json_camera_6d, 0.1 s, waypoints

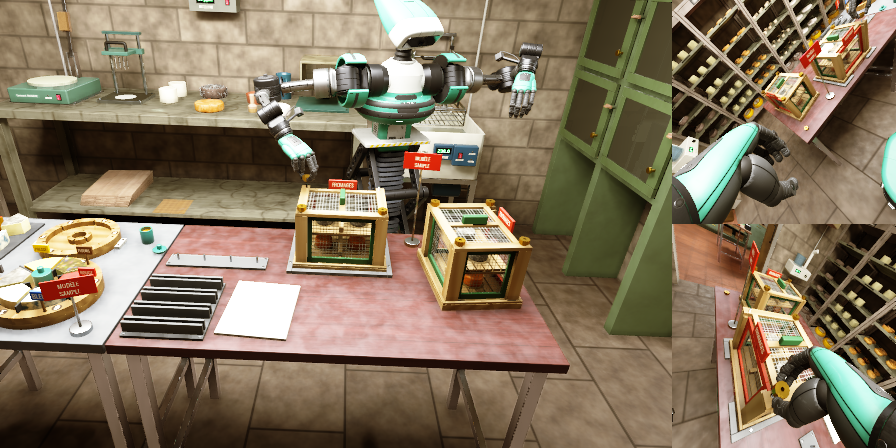R -94 -151 1426, 10 85 52, 74 28 -61, 20, tips 15 30 124, 23 65 124, 6 66 125, -10 43 56, -22 42 51. L 627 -395 1603, -3 88 47, 36 -43 83, 32, tips 15 -24 124, 21 -70 125, 4 -70 125, -13 -71 122, -28 -73 109. Base. Camera 766, 3 -88 -47
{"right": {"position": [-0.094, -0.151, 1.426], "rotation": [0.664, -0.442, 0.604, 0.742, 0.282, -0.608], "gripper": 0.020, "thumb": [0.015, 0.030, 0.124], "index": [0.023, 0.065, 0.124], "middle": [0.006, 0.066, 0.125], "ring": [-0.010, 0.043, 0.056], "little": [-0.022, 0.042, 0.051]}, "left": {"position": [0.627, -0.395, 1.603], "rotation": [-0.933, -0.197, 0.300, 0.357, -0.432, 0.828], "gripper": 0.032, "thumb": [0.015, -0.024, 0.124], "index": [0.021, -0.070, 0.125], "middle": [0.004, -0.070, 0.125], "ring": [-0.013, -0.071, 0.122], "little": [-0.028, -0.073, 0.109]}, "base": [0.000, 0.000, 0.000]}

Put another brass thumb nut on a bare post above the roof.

{"right": {"position": [-0.094, -0.151, 1.427], "rotation": [0.665, -0.439, 0.604, 0.741, 0.285, -0.608], "gripper": 0.006, "thumb": [0.017, 0.042, 0.120], "index": [0.023, 0.061, 0.123], "middle": [0.006, 0.061, 0.123], "ring": [-0.010, 0.043, 0.056], "little": [-0.021, 0.041, 0.051]}, "left": {"position": [0.627, -0.395, 1.603], "rotation": [-0.932, -0.198, 0.303, 0.361, -0.434, 0.826], "gripper": 0.032, "thumb": [0.015, -0.023, 0.124], "index": [0.021, -0.071, 0.125], "middle": [0.004, -0.070, 0.125], "ring": [-0.013, -0.070, 0.122], "little": [-0.028, -0.072, 0.109]}, "base": [0.000, 0.000, 0.001]}
